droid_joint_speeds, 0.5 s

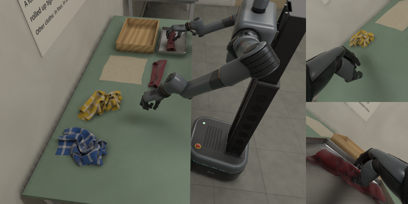R joints -13 60 -19 99 -29 1 82, 544 -351 36, 47 13 -88, 84 23 48, 32, tips 17 22 123, 26 71 124, 6 70 124, -15 69 121. L joints 40 125 -86 136 18 -21 93, 418 426 127, 1 0 -100, -99 -17 -1, 19, tips 16 -29 124, 25 -65 124, 6 -64 124, -13 -40 66. Torso joints 665. Base. Camera 164 1127 963, 23 -64 -73, -94 -34 1

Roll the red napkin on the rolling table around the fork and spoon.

[0.04, 0.12, -0.07, 0.03, 0.05, -0.04, 0.07, 0.67, -0.001, 0.002, -0.001, 0.000, -0.002, 0.000, 0.000, 0.000, 0.000, 0.000, 0.000, 0.000, 0.00, 0.00, 0.00, 0.00, 0.00, 0.00, 0.00, 0.81, 0.000, 0.000, 0.000, 0.000, 0.000, 0.000, 0.000, 0.000, 0.000, 0.000, 0.000, 0.000, 0.000, 0.000, 0.000, 0.000]
